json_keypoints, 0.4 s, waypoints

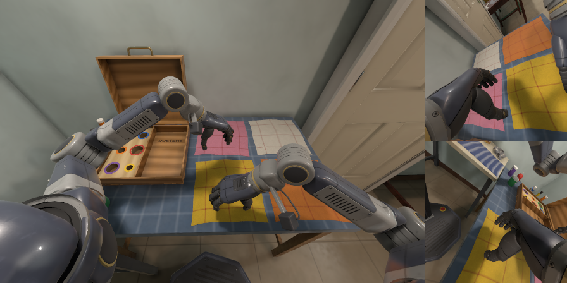R 295 9 68, 0 0 -100, -21 98 0, 71, tips 15 3 124, 21 89 125, 4 89 125, -12 90 122, -28 92 108. L 471 97 142, 0 0 -100, -57 82 0, 71, tips 15 -3 124, 21 -89 125, 4 -89 125, -12 -90 122, -28 -91 108. Base. Head 14 46. Camera 112 20 534, 67 17 -72, 25 -97 0
{"right": {"points": [294.4, 8.8, 188.1, 304.3, -35.7, 68.1, 285.0, 53.4, 68.2], "thumb": [15.3, 3.2, 124.4], "index": [20.8, 89.4, 125.3], "middle": [4.2, 89.4, 125.2], "ring": [-12.2, 89.7, 121.6], "little": [-27.7, 91.6, 108.1]}, "left": {"points": [470.9, 96.5, 261.9, 445.3, 134.2, 141.9, 497.0, 59.1, 141.9], "thumb": [15.4, -3.1, 124.4], "index": [20.8, -89.4, 125.3], "middle": [4.2, -89.4, 125.2], "ring": [-12.3, -90.2, 121.5], "little": [-27.6, -91.3, 108.1]}, "base": [0.0, 0.0, 0.000], "head": [0.248, 0.800]}

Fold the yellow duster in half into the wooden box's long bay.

{"right": {"points": [295.2, 8.7, 167.2, 302.3, -27.0, 47.2, 286.9, 44.1, 47.2], "thumb": [15.4, 14.1, 124.7], "index": [20.8, 83.1, 125.6], "middle": [4.2, 85.5, 125.2], "ring": [-12.2, 87.0, 121.6], "little": [-27.7, 89.4, 109.2]}, "left": {"points": [479.3, 72.6, 193.2, 462.8, 105.5, 73.3, 495.0, 40.1, 73.1], "thumb": [15.4, -14.0, 124.7], "index": [20.8, -83.1, 125.6], "middle": [4.2, -85.7, 125.2], "ring": [-12.2, -86.2, 121.5], "little": [-27.7, -89.2, 109.2]}, "base": [-0.5, -0.3, 0.000]}
